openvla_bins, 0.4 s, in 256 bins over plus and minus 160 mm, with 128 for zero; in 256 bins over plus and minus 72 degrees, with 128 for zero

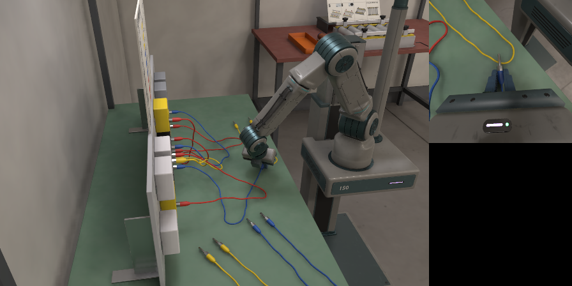R 181 80 1411, 26 42 87, 91 20 -36, 13. Base. Camera 821, -2 -85 -52

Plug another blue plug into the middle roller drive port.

126 119 121 127 126 127 0 128 128 128
